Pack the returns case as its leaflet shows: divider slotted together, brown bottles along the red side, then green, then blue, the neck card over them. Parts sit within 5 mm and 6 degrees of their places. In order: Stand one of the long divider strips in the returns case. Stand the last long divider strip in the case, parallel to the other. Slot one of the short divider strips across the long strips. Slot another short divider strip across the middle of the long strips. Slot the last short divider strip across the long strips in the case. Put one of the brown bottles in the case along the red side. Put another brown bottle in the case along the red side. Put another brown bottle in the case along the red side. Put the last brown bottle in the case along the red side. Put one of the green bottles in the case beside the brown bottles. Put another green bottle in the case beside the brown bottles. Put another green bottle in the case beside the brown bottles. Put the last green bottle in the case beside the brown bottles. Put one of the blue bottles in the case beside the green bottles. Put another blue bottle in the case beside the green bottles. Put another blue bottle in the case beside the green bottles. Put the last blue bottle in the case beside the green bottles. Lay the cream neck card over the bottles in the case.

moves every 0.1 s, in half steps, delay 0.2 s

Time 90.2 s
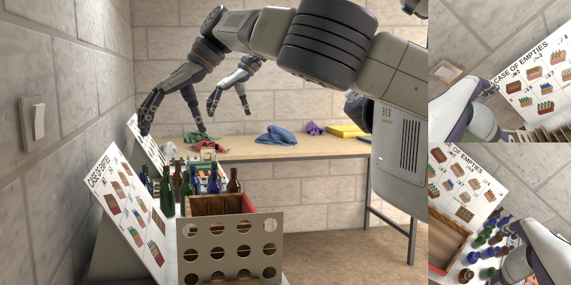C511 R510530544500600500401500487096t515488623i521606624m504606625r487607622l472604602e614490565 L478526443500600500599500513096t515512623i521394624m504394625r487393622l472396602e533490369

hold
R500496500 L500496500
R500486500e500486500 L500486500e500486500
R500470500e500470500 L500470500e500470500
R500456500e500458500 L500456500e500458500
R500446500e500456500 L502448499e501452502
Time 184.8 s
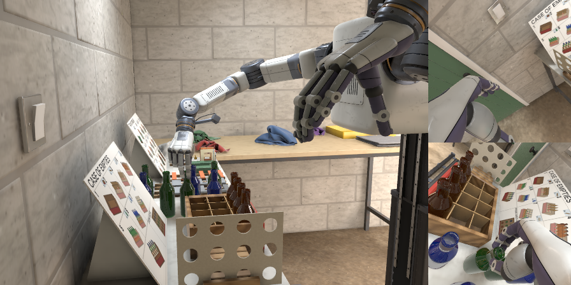C511 R475579545500600498486498401016t516532624i524562625m506562625r490540563l479539557e538501612 L542517374500600500599500513096t515512623i521394624m504394625r487393622l472396602e640500357

R500496500l501501498
R500484500r500500497l501501498
R499464498l500500498
R501432494r500501497l500500498
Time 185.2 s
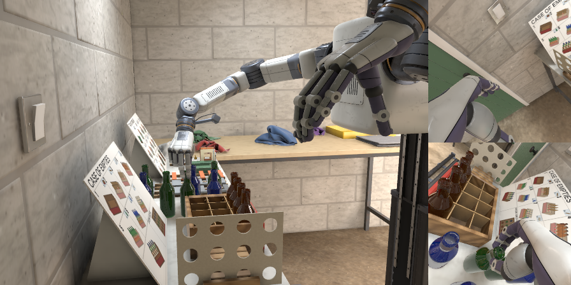C511 R475578545500600498486498401016t515531624i524562625m507562625r490540560l479540555e538501612 L542518374500600500599500513096t515512623i521394624m504394625r487393622l472396602e640500357

R504402489
R511388476t502520494i499490497m499490496r500501498l500501498e508458509
R520390458t502522492i498489496m499489495r500501498e505456506
R531406434t502525491i498488496m499487495
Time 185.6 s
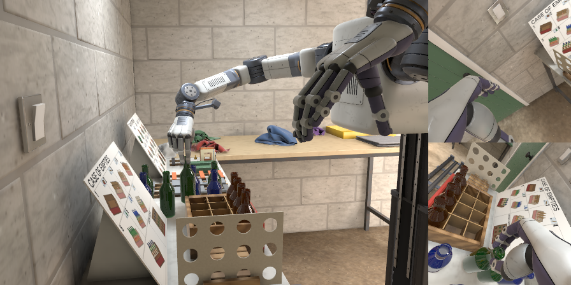C511 R476561543500600498486498401015t515531624i524562625m506562625r490541558l479541552e540494615 L542517374500600500599500513096t515512623i521394624m504394625r487393622l472396602e640500357

R539424417r500501499
R548450403r499502499
R549470394m500487494e463480470
R552486389e456478461 Le500502500
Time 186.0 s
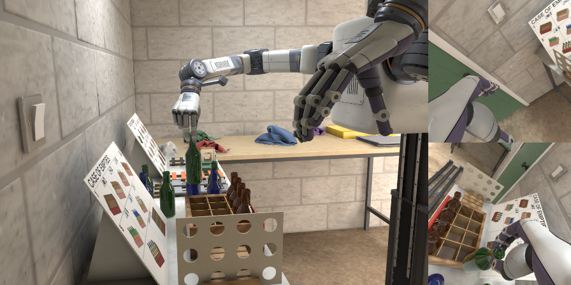C511 R484545527500600498486498401015t515532624i524562625m506562626r490542556l478541551e538489613 L542517374500600500599500513096t515512623i521394624m504394625r487393622l472396602e640499357

R552496389e452482456
R553500391e448482444
R552498389
R550502393
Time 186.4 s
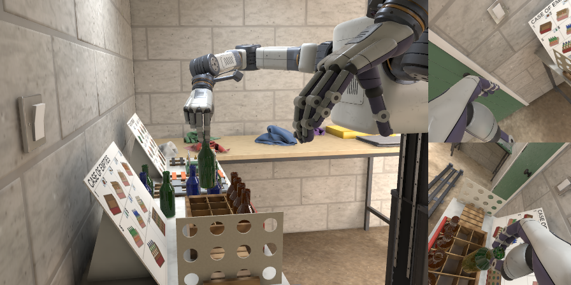C511 R495543504500600499486499401015t515532624i524562625m507562626r490543556l478541551e528484603 L542517374500600500599500513096t515512623i521394624m504394625r487393622l472396602e640500357

R548506400
R536520430
R517530466
R505522491
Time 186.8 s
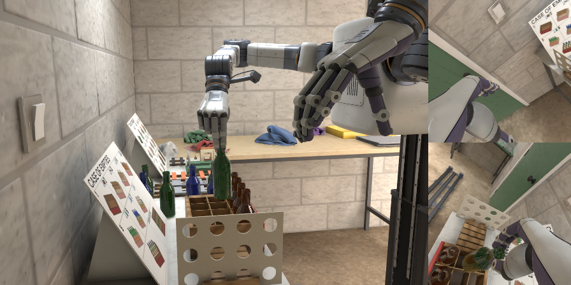C511 R504545484500600499487499401015t515532624i524562625m507562626r490543556l478541551e518482589 L542518374500600500599500513096t515512623i521394624m504394625r487393622l472396602e640500357

hold
hold
hold
R500500500
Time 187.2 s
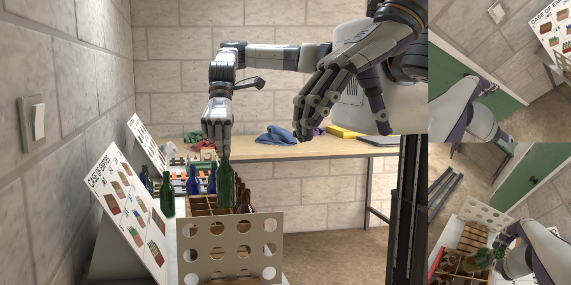C511 R504548483500600498486498401015t515532624i524562625m507562626r490543556l478541551e517484588 L542517374500600500599500513096t515512623i521394624m504394625r487393622l472396602e640500357

R500508500e499498498
R500524500503500503500e495502491
R499540498e493510488
R499548498
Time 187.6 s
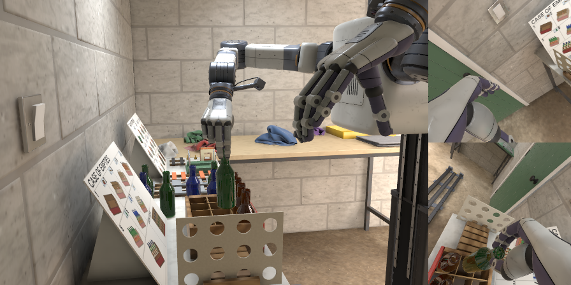C511 R504550483499600499486499401015t515532624i524562625m507562626r490543556l478541551e516484587 L542517374500600500599500513096t515512623i521394624m504394625r487393622l472396602e640500357

R499556498
R500568500
R501576502
R501576502
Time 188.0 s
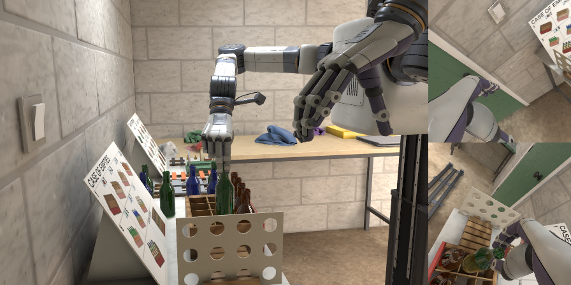C511 R504562483499600500486499401015t515532624i524562625m507562626r490543556l478541551e515490586 L542517374500600500599500513096t515512623i521394624m504394625r487393622l472396602e640500357

R500564500
R500542500e497518490
R500520500t501514496i499493498m499493497e499508496
R500508500t500501500i500499500m500499500e500502500
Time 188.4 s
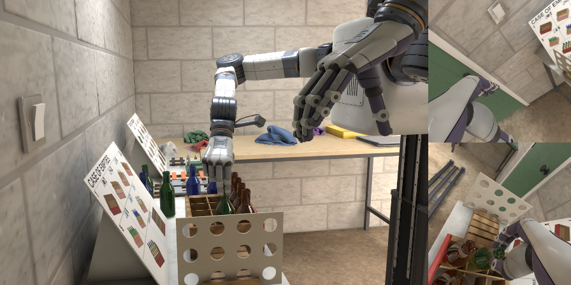C511 R504575483499600499486499401015t515532624i524562625m507562626r490543556l478541551e514497584 L542517374500600500599500513096t515512623i521394624m504394625r487393622l472396602e640500357

Rt500498500i500502500m500502500
R498502501501500502500t500496500i500504500m500504500
Rt500494500i500507500m500508500r500499502l500499502
Rt500494500i499507500m500507500r500498504
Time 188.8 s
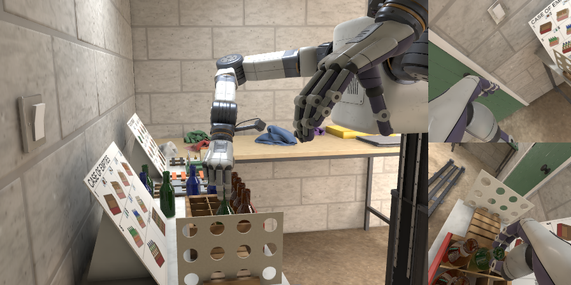C511 R504576483498600499486499401019t516529625i524564625m507563626r490543556l478541551e514498584 L542517374500600500599500513096t515512623i521394624m504394625r487393622l472396602e640500357

Rt500497500i499503500m500504500r501497505l501498505
R501498502r500499506l501499503
R501484502i500499500m500499500
R498464501r500500504l500500502
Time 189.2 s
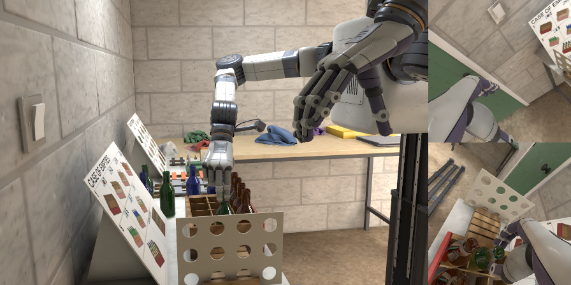C511 R504576483498600500487499401031t515524625i523570625m507570626r490540561l479539556e514498584 L542517374500600500599500513096t515512623i521394624m504394625r487393622l472396602e640500357

R490434510r500500502
R480414526r500500502l500500502
R462416551500506500500l500500502
R446440574499512498500
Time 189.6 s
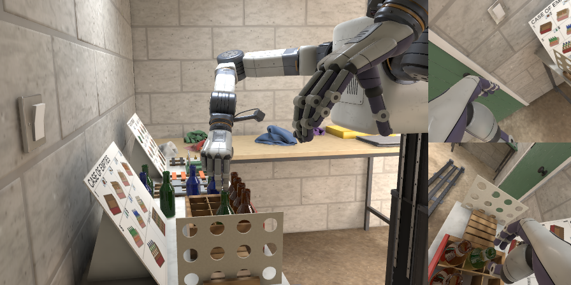C511 R502564486497600500486499401030t515524625i524569625m507569626r490541565l478539558e516491587 L542518374500600500599500513096t515512623i521394624m504394625r487393622l472396602e640500357

R435472591499514498500e546488563
R430496598499512498500l501500501e544500555
R425508598500512497500 Le500498500
R427510594500512497500
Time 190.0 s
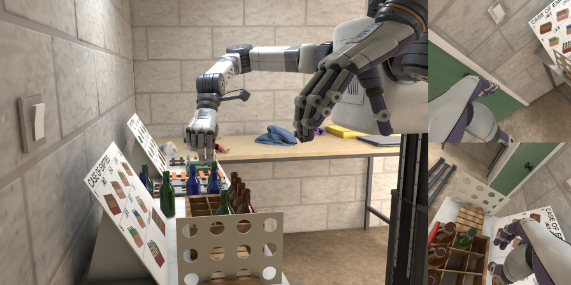C511 R490557503498600499478498402030t515524625i524569625m507569626r490541566l478539559e525487600 L542517374500600500599500513096t515512623i521394624m504394625r487393622l472396602e640500357

R428512596500512500500
R430516598500512500500
R428512599500512500500
R427514597500512500500
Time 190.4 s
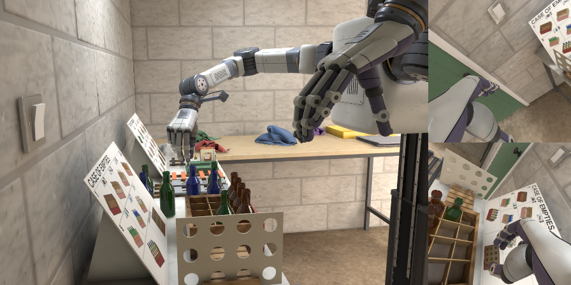C511 R477559520499600499471498404030t515524625i524569625m507569626r490541566l479539560e530489606 L542518374500600500599500513096t515512623i521394624m504394625r487393622l472396602e640499357

R432524591500512500500
R440538579500510500500
R462544551e495518494
R483542524e495514494
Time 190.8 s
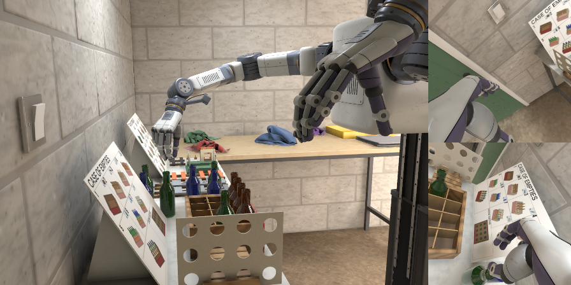C511 R461564542500600498462498407030t515524625i524569625m507569626r490541566l479539560e534495609 L542517374500600500599500513096t515512623i521394624m504394625r487393622l472396602e640500357

R497526505e497508497
R500512500e499504498
hold
hold
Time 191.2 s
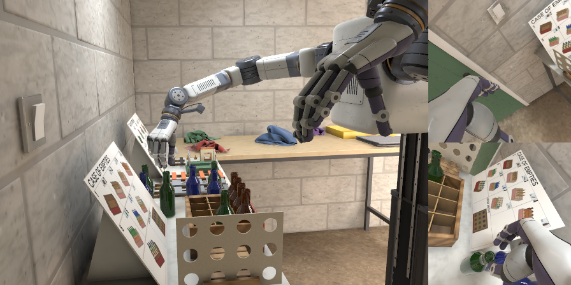C511 R459570545499600498462498408030t515524625i524569625m507569626r490541566l479539560e533498608 L542518374500600500599500513096t515512623i521394624m504394625r487393622l472396602e640500357

hold
R500510500500502500500
R500520500
R500532500
R499534498t500506500i500495500m500494500
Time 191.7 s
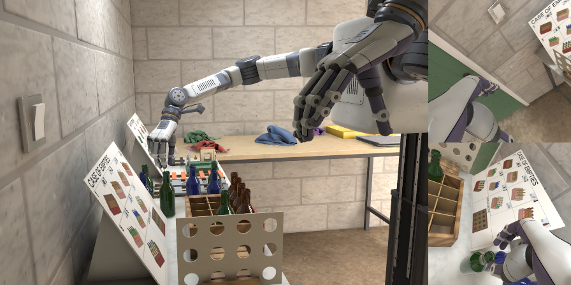C511 R459571545499600498461498408030t515524625i524569625m507569626r490541566l479539560e533498608 L542517374500600500599500513096t515512623i521394624m504394625r487393622l472396602e640499357

R499532498
R500526500t500506500i500495500m500494500
R498516501t499505500i500495500m500494500
R500508500t499500499i500495500m500499499
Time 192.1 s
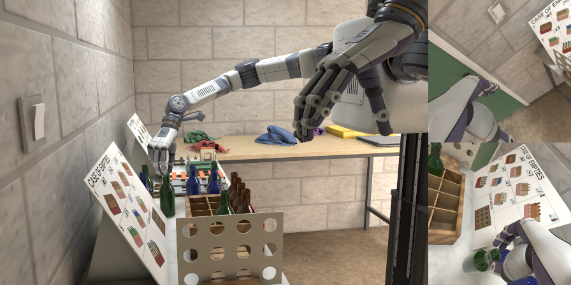C511 R459577544499600498461498408021t516529625i524565625m507564626r490541566l479539560e532501607 L542517374500600500599500513096t515512623i521394624m504394625r487393622l472396602e640499357

R500504500t500502499i500499500m500498499
Rt501512497i499497499m499494498r500500499l500500499
Rt502522493i499493497m499490496r500500497l500500497
Rt502526491i498489496m499487495
